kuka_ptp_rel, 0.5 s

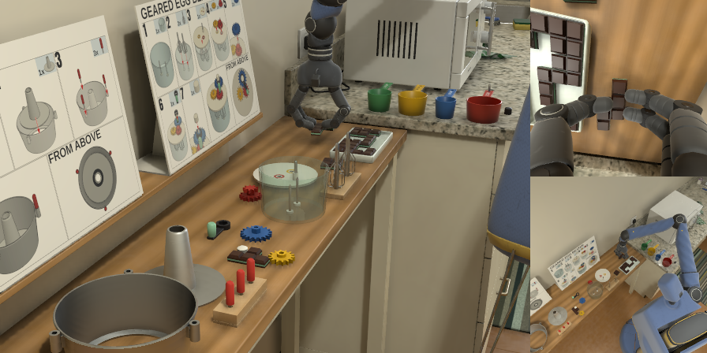R joints 118 16 -114 104 -69 22 146, 721 25 39, 0 0 -100, 86 50 0, 15, tips 0 -20 159, 15 18 160, -15 18 160. Torso joints 555. Base. Camera -509 1444 638, 66 -66 -36, -71 -71 0

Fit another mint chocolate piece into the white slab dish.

PTP_REL {A1 3.44, A2 0.62, A3 -2.64, A4 5.10, A5 3.76, A6 0.87, A7 -33.04}
GRIP(0.8)
